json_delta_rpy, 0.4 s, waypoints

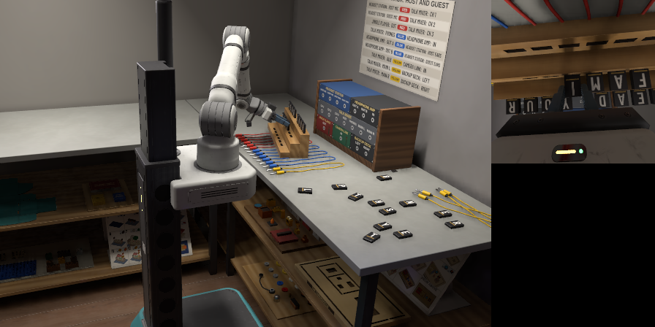R 539 434 102, 84 -26 -47, 29 96 0, 31. Base. Camera -491 -1542 796, 36 85 -38, 92 -38 3

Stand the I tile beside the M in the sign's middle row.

{"arm": {"position": {"x": 0.1, "y": 0.1, "z": -7.1}, "rotation": {"roll": 0.1, "pitch": 0.5, "yaw": 0.0}, "grip": 0.20}}
